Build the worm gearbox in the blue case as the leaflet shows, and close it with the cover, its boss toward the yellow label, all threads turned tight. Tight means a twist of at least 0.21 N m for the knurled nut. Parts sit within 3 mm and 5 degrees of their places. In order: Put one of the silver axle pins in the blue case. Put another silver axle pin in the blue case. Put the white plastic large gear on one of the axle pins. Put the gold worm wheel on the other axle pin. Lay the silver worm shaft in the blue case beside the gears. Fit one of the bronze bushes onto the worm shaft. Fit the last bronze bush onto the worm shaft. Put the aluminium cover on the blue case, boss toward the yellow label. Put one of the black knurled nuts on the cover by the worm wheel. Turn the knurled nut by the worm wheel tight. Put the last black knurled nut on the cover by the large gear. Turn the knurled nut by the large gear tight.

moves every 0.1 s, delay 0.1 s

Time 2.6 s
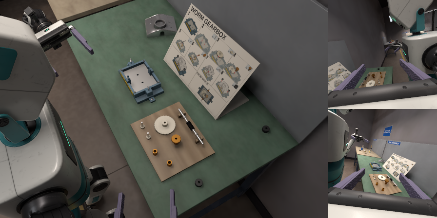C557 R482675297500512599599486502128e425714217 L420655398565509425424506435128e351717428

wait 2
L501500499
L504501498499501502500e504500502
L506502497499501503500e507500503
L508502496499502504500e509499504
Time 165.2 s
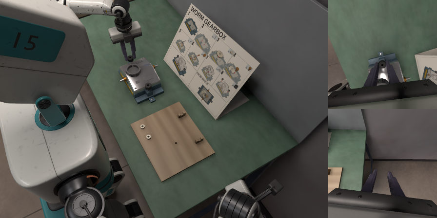C557 R560695289543589516535500406040e492659219 L454716462501600500596499528027e379650465

L499500499500555500500
L499500499500555501500
L499500499500555501500
L499500499500555501500
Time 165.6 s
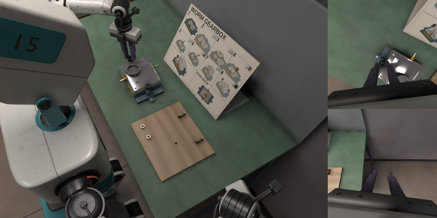C557 R560695289543589516535500406040e492659219 L454716462501600500585500448027e379650465

L499500499500554501500
L499500499500554500500e500499500
L499500499500555500500
L499500499500555500500
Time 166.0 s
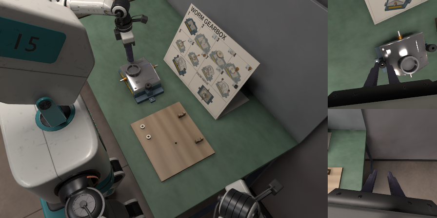C557 R560695289543589516535500406040e492659219 L454716462500600500520500402027e379651465

L499500499500555501500
L499500499500555501500
L499500499500555500500e500499500
L499500499500554500500
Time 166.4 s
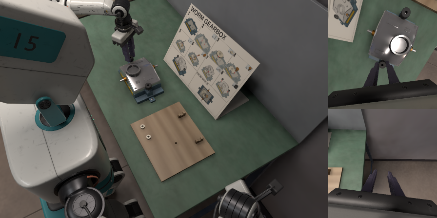C557 R560695289543589516535500406040e492659219 L454716462500600500441500419027e379651466

L499500499500554500500
L499500499500555500500
L499500499500555500500e500498499
Re501501501 L499500499500555500500
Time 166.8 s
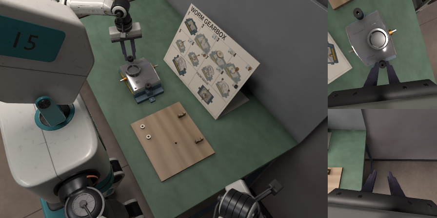C557 R560695289543589516535500406040e492658219 L454717462500600500401500489027e379652466

L499500499500555501500
L499500499500554501500
L499500499500554501500
L499500499500555500500
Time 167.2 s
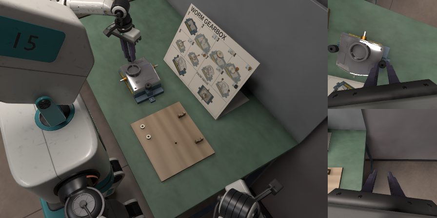C557 R560695289543589516535500406040e492659219 L454717462500600500424500565027e379651465

L499500499500552500510
L499500499500535501507
L499500499500516501511
hold
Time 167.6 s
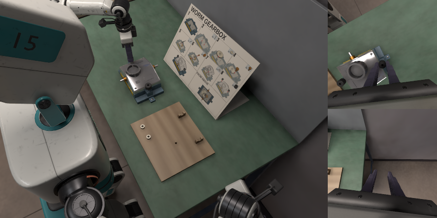C557 R560695289543589516535500406040e492659219 L454717462500600500484500599027e379652466

L500500500500501500500
hold
L500500501500497500500
L500500501500477500500
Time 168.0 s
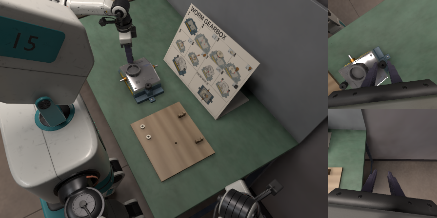C557 R560695289543589516535500406040e492659219 L454717462500600500489500599038e379652466

L500500500500456500500
L500500500500448500500e501498500
L500500500500446500500
L500500500500446500500
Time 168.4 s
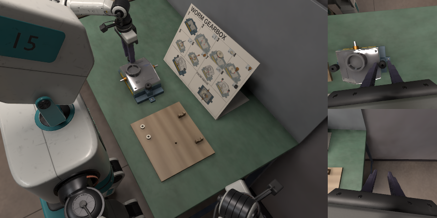C557 R560694289543589516535500406040e492658219 L454717462500600500439500579038e379652466

L500501500500446500500e500497499
L500500500500446500500
L500499500500446500500
L500499500500446500500
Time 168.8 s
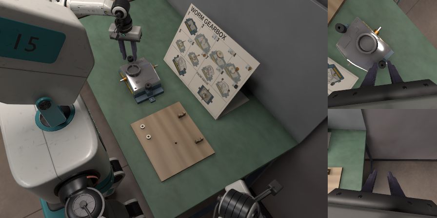C557 R560695289543589516534500406040e492659219 L454717462500600500400500508038e379651465

L500500500500446500500
L500500500500446500500
L500500500500446499500e499496499
L500500500500446499500
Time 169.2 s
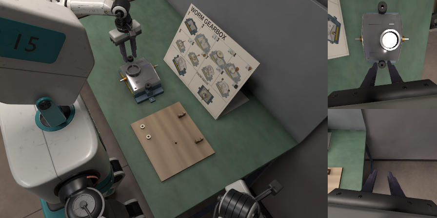C557 R560695289543589516535500406040e492659219 L454717462499600500427500432038e379651466

L501500500500446500500
L500500500500446500500
L500500500500446500500
L500500500500446500500
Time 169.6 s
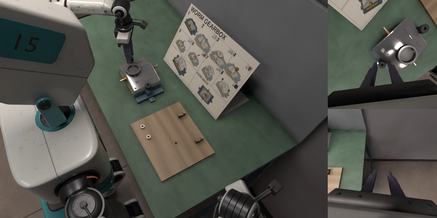C557 R560695289543589516535500406040e492659219 L454717462500600500501500400038e379651465

L500500500500446500500e500497500
L500500500500446500500
L500500500500446500500
L500501500500446500500
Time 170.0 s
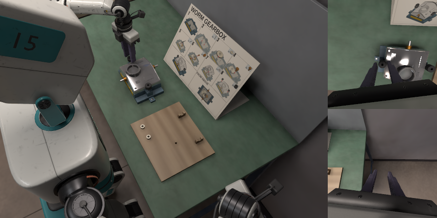C557 R560694289543589516535500406040e492659219 L454716462500600500574500433038e379650465

L500500500500446500500
L500500500500446500500e499496499
L500500500500446500500
L500499500500446500500
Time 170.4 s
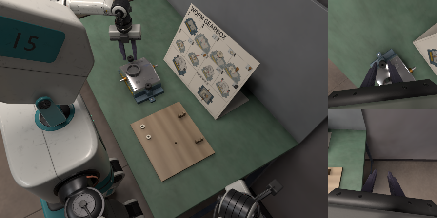C557 R560695289543589516534500406040e492659219 L454717462500600500600500510038e379650465

L500500500500446500500
L500500500500446500500
L500500500500449500462
L500500500500467500500e500498500
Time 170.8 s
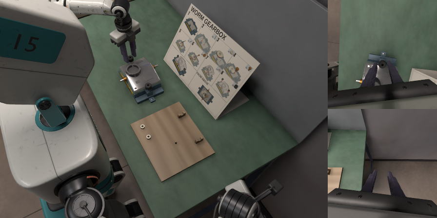C557 R560694289543589516535500406040e492659219 L454717462501600500560499580038e379650465

L500500500500487500500
L500500500500497500500
hold
hold
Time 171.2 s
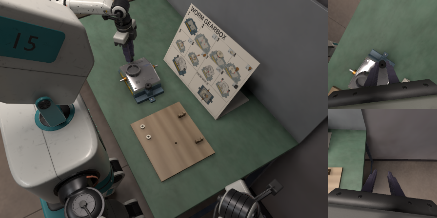C557 R560695289543589516535500406040e492659219 L454716462501600501533499594027e379649465

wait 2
L499501499499523500500
L499501499500546501500
L499501499500553501500e501499500
L499501499500554501500
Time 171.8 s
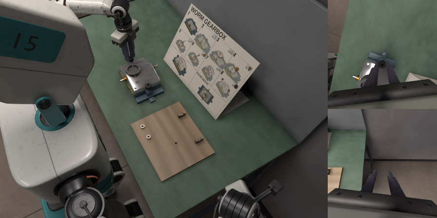C557 R560695289543589516535500406040e492659219 L454716462501600501563499578027e379650465

L499501499499554500500
L499501499499554500500
L499501499500555501500e501499500
L499501499500555501500
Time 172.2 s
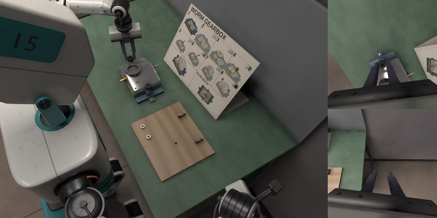C557 R560695289543589516535500406040e492659219 L454717462501600500600499508027e379650465

L499501499500554500500
L499501499500554500500
L499501499500555501500e501498500
L499501499500555501500
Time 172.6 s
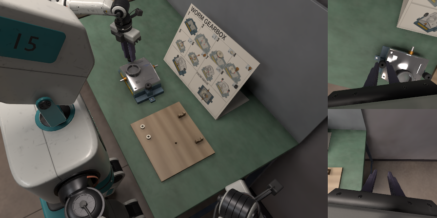C557 R560695289543589516535500406040e492659219 L454717462501600500573500432027e379651465

L499501499500554501500
L499501499500554500500
L499501499500554500500
L499501499500554501500e501499500
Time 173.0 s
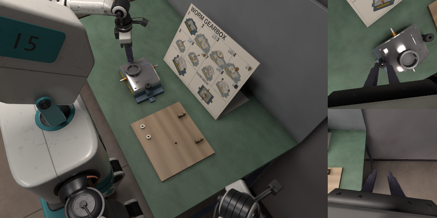C557 R560695289543589516535500406040e492659219 L454717462500600500499500400027e379651465

L499501499500555501500
L499501499500555500500
L499501499500554500500
L499501499500554501500e501498500
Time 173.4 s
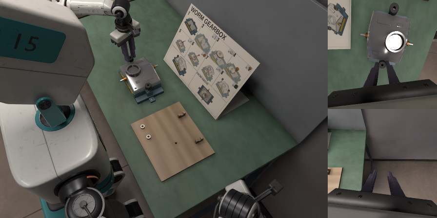C557 R560695289543589516535500406040e492659219 L454717462500600501426501433027e379651465

L499501500500554501500
L499501500500554501500
L499501500500554501500
L499501500500554501500
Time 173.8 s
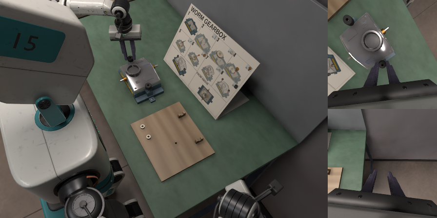C557 R560695289543589516535500406040e492659219 L454717462501600501400501509027e379651465

L499501500500554501500e502499500
L499501500500554501500
L499501499500554501500
L499501499500551500510
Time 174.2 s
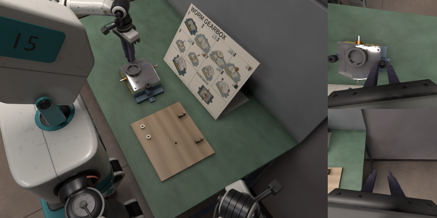C557 R560695289543589516535500406040e492659219 L454717462501600500440500580027e379652466

L499501499500534500508
L499501499501515501511
L499501499500505501500
hold
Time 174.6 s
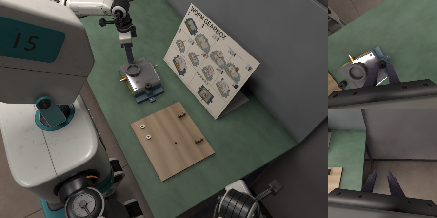C557 R560695289543589516535500406040e492659219 L454717462500600500488500599037e379652466

L501499501
L501499501501496500500
L500500500501478500500e500495499
Re501500501 L500500500500458500500
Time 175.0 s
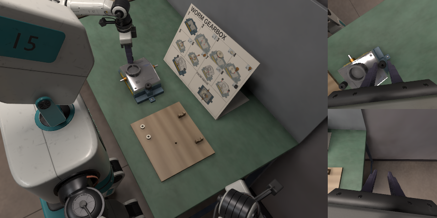C557 R560695289543589516535500406040e492659219 L454717462500600500487500599038e379652466

L500499500500449500500
L500500500500447500500
L500501500500447500500
L500500500500448499500
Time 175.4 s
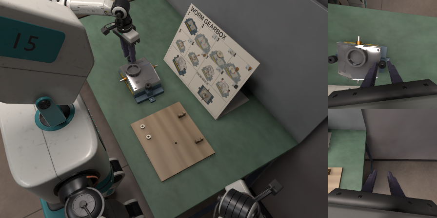C557 R560695289543589516535500406040e492659219 L454717462500600501425499566038e379651465

L500500500500448499500
L500500500500447500500
L500500500499447500500
L500500500500448500500e500498500
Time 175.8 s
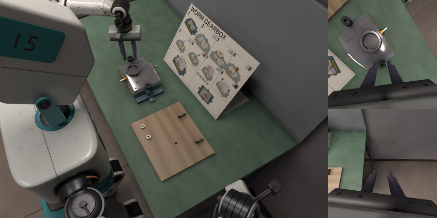C557 R560695289543589516535500406040e492659219 L454717462500600501400500491038e379651466

L500500500500447500500
L501500500500447500500
L500501500500448500500
L500500500500448499500e498497499
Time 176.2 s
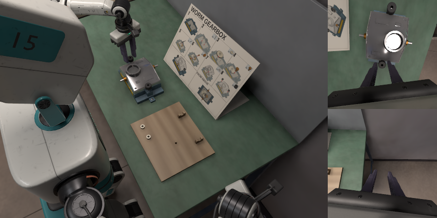C557 R560695289543589516535500406040e492658219 L454717462499600500438500422038e379651466

L500499500500447499500
L500499500500447500500
L500500500500448500500
L500500500500448500500
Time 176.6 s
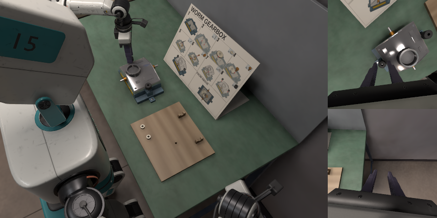C557 R560695289543589516534500406040e492659219 L454717462500600500513500401038e379651465

L500500500500447500500e500498500
L500500500500447500500
L500500500500448500500
L500501500500448500500
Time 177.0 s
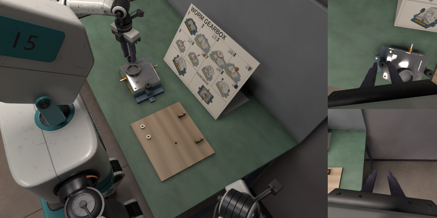C557 R560694289543589516535500406040e492658219 L454717462500600500581500441038e379650465

L500500500500447500500e500496499
L500500500500451500463
L500499500500468500500
L500500500500487500500
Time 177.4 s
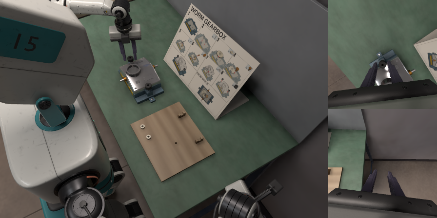C557 R560695289543589516534500406040e492659219 L454717462500600500599500515038e379650465

L500500500500497500500
hold
hold
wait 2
L499501500500521500500
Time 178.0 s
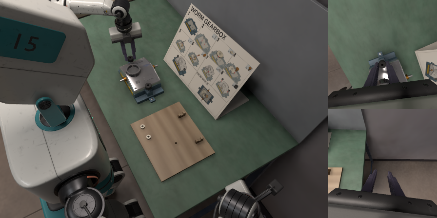C557 R560695289543589516535500406040e492659219 L454717462500600500596499527027e379650465

L499501500500542500500
L499501500500548500500
L499501500500549500500
L499501500500549500500e501499500
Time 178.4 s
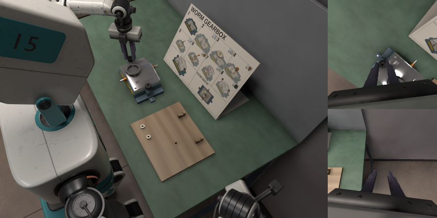C557 R560695289543589516535500406040e492659219 L454717462501600500595500468027e379651465

L499501500500549500500
L500501500500550500500
L500501500500550500500
L500501500500549500500e501499500
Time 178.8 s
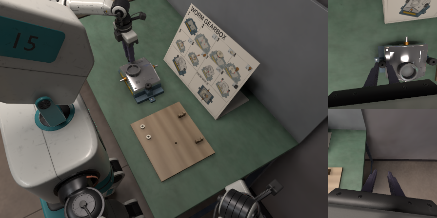C557 R560695289543589516535500406040e492659219 L454717462500600500547500412027e379651465

L500501500500549500500
L500501499500549500500
L500501499500550500500
L500501499500550500500
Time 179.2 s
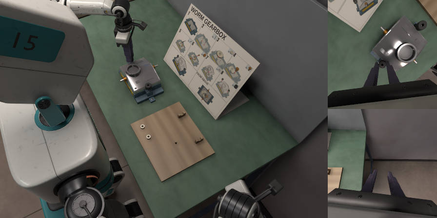C557 R560695289543589516535500406040e492659219 L454717462500600500474500403027e379651465

L500501499500549500500e500499500
L500501499500549500500
L500501499500547500500
L500500499500531500500
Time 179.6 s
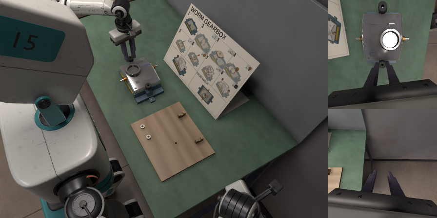C557 R560695289543589516535500406040e492658219 L454717462500600500415500447027e379651466

L499500499500514500500
L499500499500505500500
hold
hold
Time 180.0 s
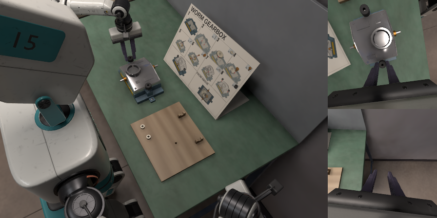C557 R560695289543589516535500406040e492658219 L454717462500600500406500467027e379652466

L500500499500523500500
L500500499500546500500e500499500
L499500499500553500500
L499500500500551501500
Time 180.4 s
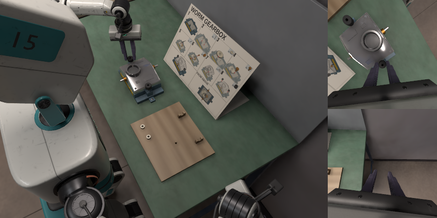C557 R560694289543589516535500406040e492658219 L454717462501600500400501510028e379652466

L499500500500535501500
L499500500500516500500
L500500500500506500500
hold
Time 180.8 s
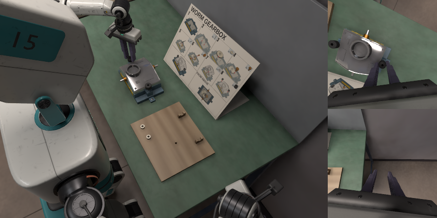C557 R560695289543589516535500406040e492658219 L454717462500600500413500550027e379652466

hold
L500500500500523500500
L500500500500546500500e500497499
L500500500500553500500
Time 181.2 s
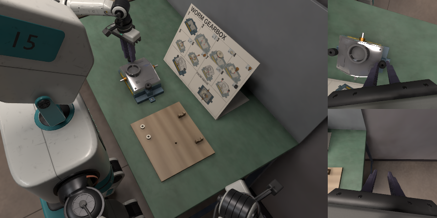C557 R560695289543589516535500406040e492658219 L454717462500600500429500570028e379652466

L500500500501550500500
L500500500500535500500
L500500500500516500500
L501500500500505500500
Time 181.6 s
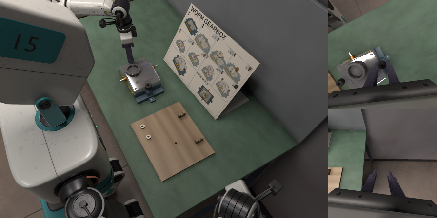C557 R560694289543589516535500406040e492659219 L454717462500600500481500598027e379652466

hold
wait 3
L500500500500501499514
hold
hold
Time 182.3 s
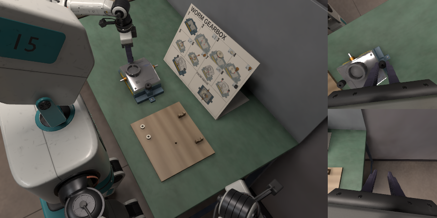C557 R560695289543589516535500406040e492659219 L454717462500600500483500599027e379652466

hold
hold
hold
L500496500
L500488500
